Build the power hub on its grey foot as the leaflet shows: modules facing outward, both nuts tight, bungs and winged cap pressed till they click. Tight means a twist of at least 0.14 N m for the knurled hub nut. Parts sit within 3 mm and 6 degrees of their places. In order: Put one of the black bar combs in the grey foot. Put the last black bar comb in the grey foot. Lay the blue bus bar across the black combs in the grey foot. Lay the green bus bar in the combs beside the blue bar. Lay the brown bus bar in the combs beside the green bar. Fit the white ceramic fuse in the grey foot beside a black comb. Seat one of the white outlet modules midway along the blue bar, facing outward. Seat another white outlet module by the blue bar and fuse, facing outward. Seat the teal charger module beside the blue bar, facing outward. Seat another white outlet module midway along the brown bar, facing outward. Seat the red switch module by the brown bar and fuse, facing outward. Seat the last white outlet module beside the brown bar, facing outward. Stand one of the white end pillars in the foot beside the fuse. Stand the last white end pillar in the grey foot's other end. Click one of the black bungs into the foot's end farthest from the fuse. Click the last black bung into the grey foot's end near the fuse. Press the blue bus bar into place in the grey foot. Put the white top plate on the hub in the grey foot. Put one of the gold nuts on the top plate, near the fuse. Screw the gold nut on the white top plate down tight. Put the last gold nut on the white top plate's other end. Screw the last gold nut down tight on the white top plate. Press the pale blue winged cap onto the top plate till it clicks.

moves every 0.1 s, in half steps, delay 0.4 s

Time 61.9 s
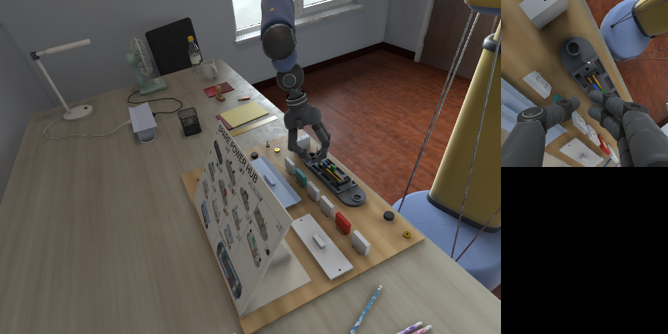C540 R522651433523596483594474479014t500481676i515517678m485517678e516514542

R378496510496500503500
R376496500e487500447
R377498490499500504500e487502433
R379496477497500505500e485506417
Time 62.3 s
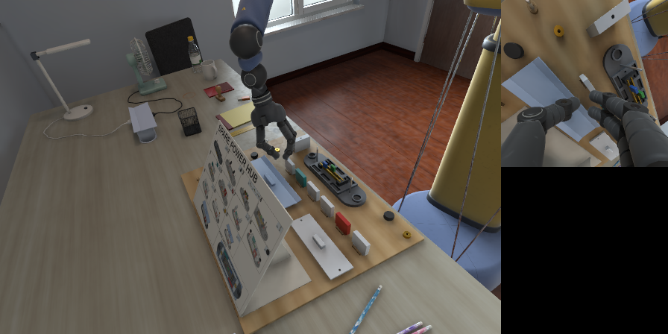C540 R496651440522595480594473479014t500481676i515517678m485517678e515513543

R380496473497500505500
R383498468497500505500
R392506469
R413516474499502504500
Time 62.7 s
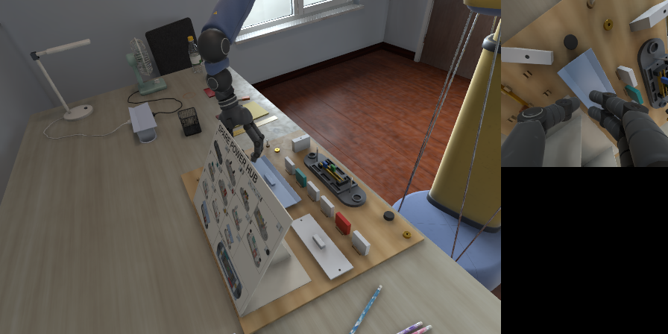C540 R470651438522595477594474480014t500481676i515517678m485517678e513513531

R448528482
R481530495
R498516500
R502502502500500502500
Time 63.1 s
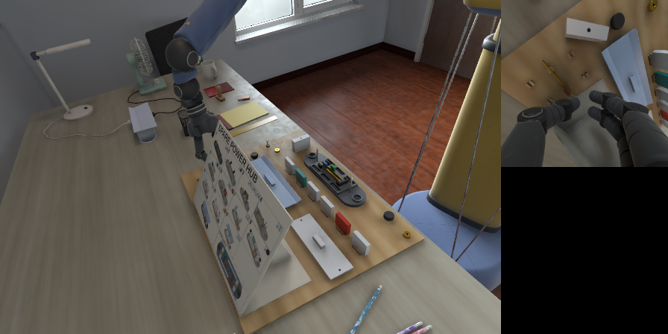C540 R447653432521594475595474481014t500481676i515517678m485517678e511517509

hold
hold
R506498499
hold
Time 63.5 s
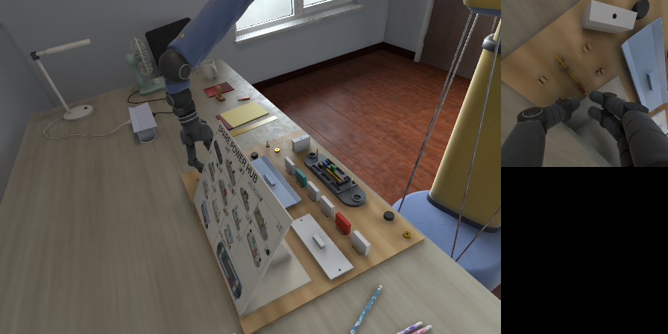C540 R444657431520595475595475481014t500481676i515517678m485517678e512520503

hold
hold
hold
R502512502
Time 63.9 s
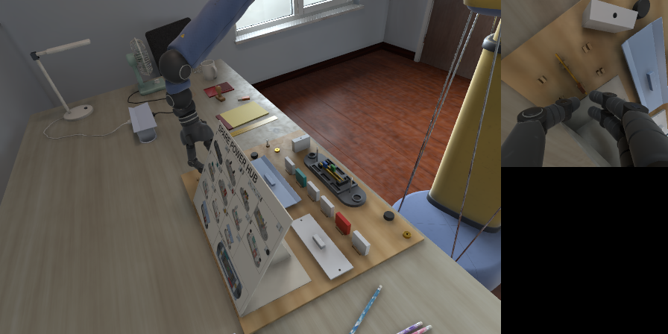C540 R444658431520595475595475481014t500481676i515517678m485517678e512521503

R503528504500502500500
R504536501
R504528499
R506516501500500502500
R505504503
hold
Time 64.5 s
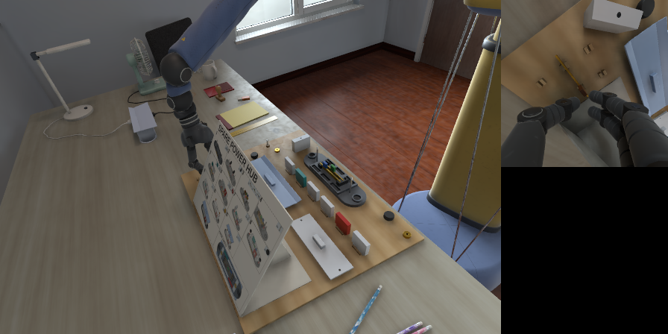C540 R444662431520595475595475480014t500481676i515517678m485517678e513524500

hold
hold
hold
hold
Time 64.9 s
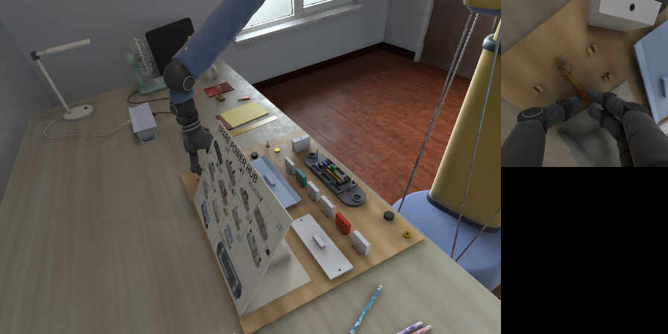C540 R444665431520595475595475480014t500481676i515517678m485517678e513526500

R506496499
hold
hold
R504494501
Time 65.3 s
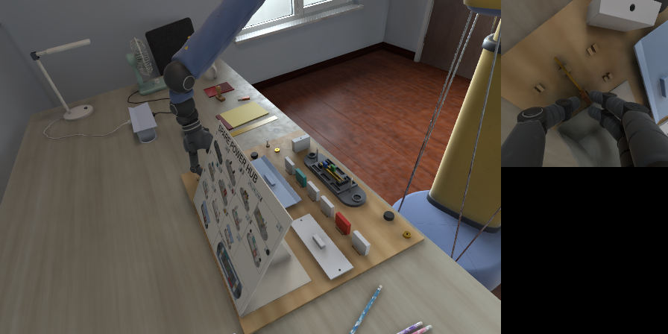C540 R444665431520595475595475480014t500481676i515517678m485517678e513526500

hold
Rt500504500i500496500m500496500
Rt500505500i500495500m500495500
Ri500495500m500495500
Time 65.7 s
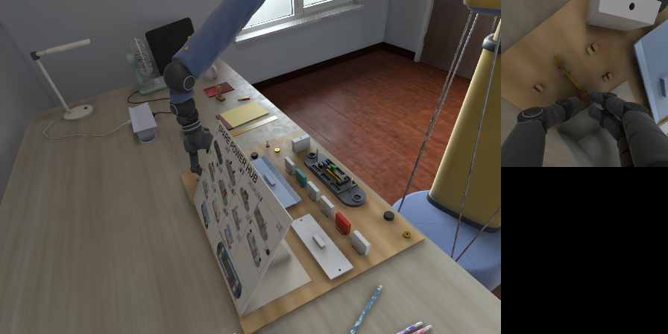C540 R444665431520595475595475480014t500481676i515517678m485517678e513526500

Rt500505500i500495500m500495500
Rt500505500i500495500m500495500
Rt500505500i500499500m500495500
Rt500502499i500497499m500498499
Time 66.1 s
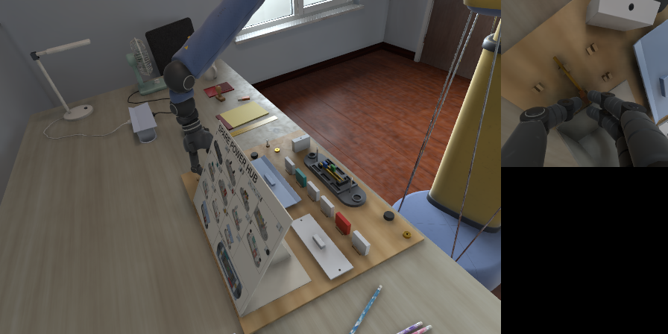C540 R444665431520595475595475480005t500485676i515513678m485513678e513526500

Rt500507496i500492496m500496497
Rt500511494i500487494m500493496
Rt500512494m500493496
R504494501i500487495m500494498
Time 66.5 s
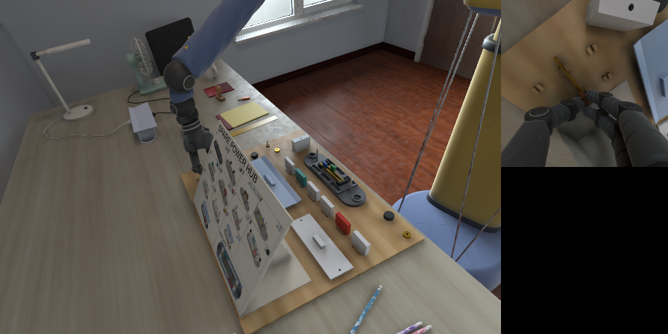C540 R444665431520595475595475480000t500489677i515512679m485508678e513526500

R504482501
R506464501
R519444503i500486494
R538434508
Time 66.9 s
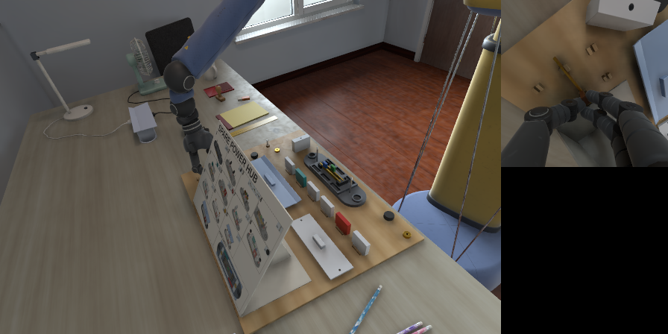C540 R444665431520595475595475480000t500491675i515511678m485503675e513526500

R567434515e494456586
R597446523498500498500e499462604
R616460526
R625472524497498496500
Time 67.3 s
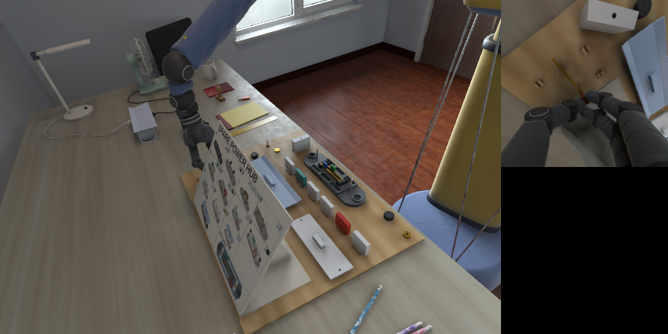C540 R447656432519595475595476480000t500491675i515511678m485503675e512519511

R633478519497498496500
R636482512
R634480505497500496500e516498562
R635480494e514496548
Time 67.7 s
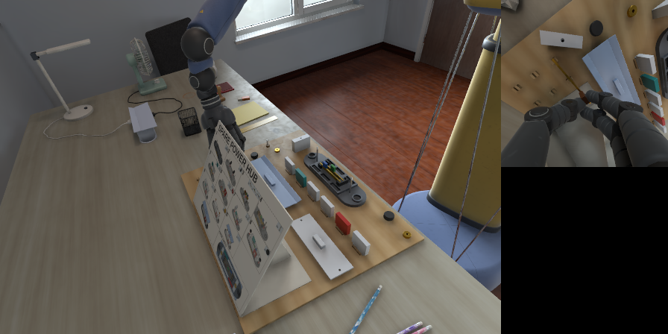C540 R469647437519595474595476480000t500491675i515511678m485503675e513511535

R633480485495500497500e512500539
R632482477
R628482467497498496500
R627482457497498496500
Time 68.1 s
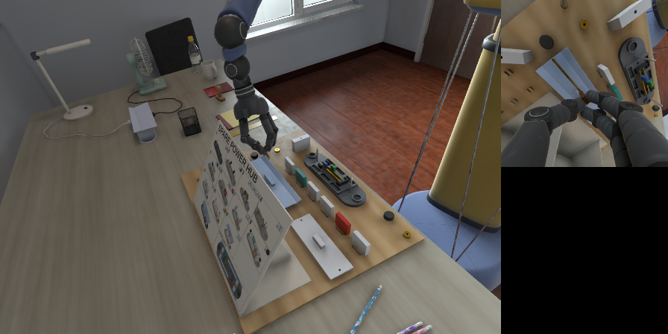C540 R496643438519594473595475480000t500491675i515511678m485503675e517510550

R624488452e495512481
R623496448497500496500
R608524452
R589554459
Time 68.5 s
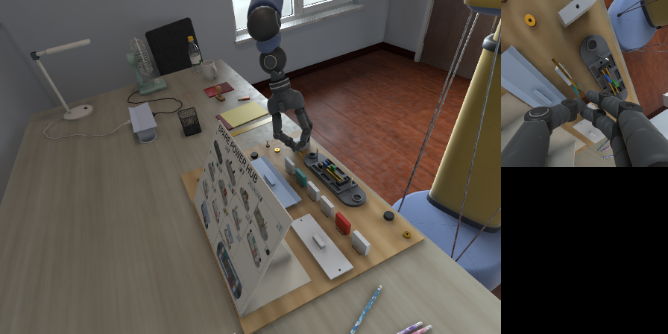C540 R522640432520594471595474481000t500491675i515511678m485503675e519511553

R557568477498500498500
R527562490
R506536501
R500512502
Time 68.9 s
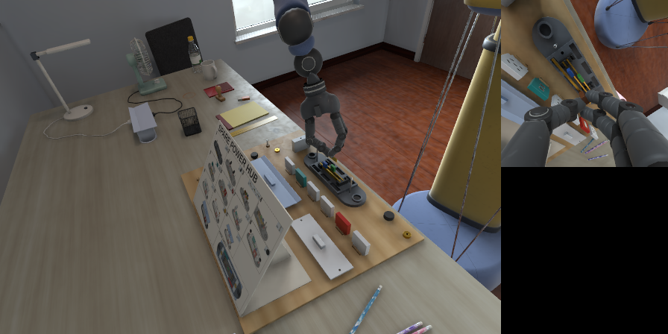C540 R544645422522593470594472481000t500491675i515511678m485503675e517518545

hold
hold
hold
Rt500510496i500485493
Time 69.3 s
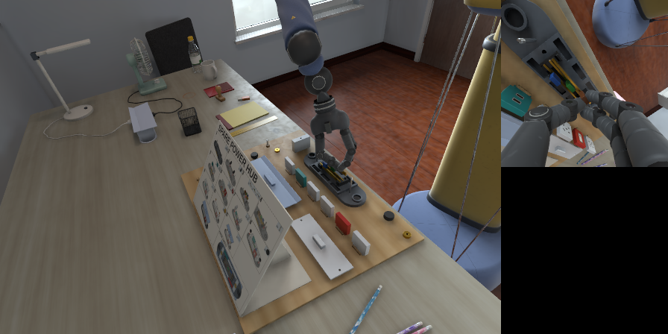C540 R547654421522593469594471481000t500491675i515511678m485503675e518523543

hold
hold
hold
R504500497497500496500
R504500497493500495500e504500510
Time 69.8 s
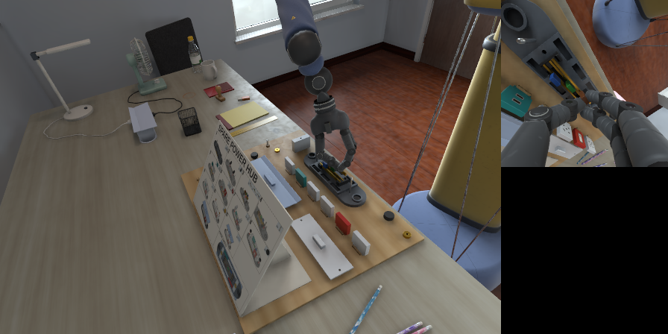C540 R547654421522593469594471481000t500491675i515511678m485503675e518523543

R504502499491500493500
R502502500493500493500
R502506502
R502508500
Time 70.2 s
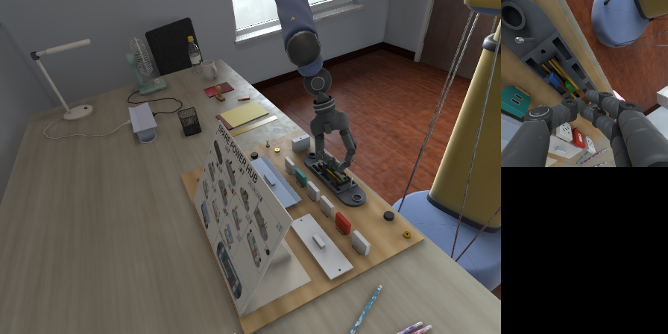C540 R548654420524591467593469482000t500491675i515511678m485503675e518523544

R502506502
R503504504500500502500
R502504502505500503500
R504506497509500505500
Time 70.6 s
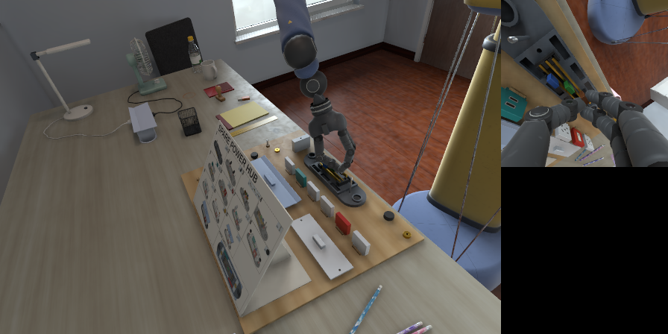C540 R548656420527590465592465483000t500491675i515511678m485503675e519524545

R503508493509500505500
R505508495507500503500
hold
hold
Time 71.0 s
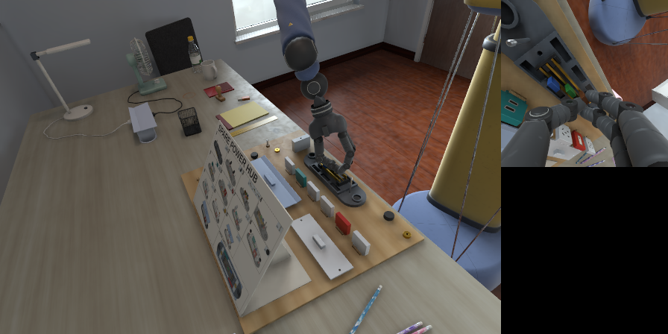C540 R547657421525591467593468482000t500491675i515511678m485503675e518525543

hold
hold
hold
hold
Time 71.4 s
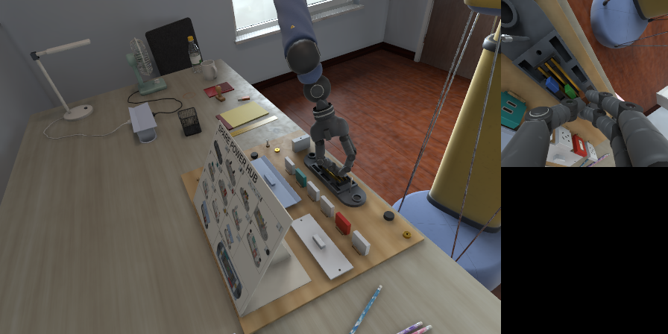C540 R548659420524592470593469481000t500491675i515511678m485503675e518525541

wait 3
R502498500
hold
hold
R502498500
Rt500509496i500484493
Rt500507497i500488494
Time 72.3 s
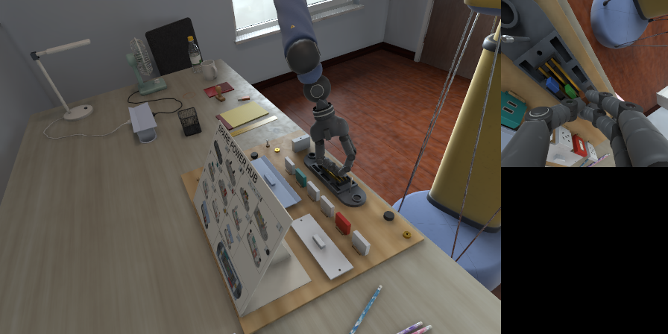C540 R548659420524592470593469481000t500491675i515511678m485503675e518525540

Rt500502499i500496498m500499499
Rt500499500i500501500m500501500
Rt500498500i500502500m500502500
Rt500497500i500503500m500504500
Rt500496500i500504500m500505500
Rt500492501i500505500m500509502
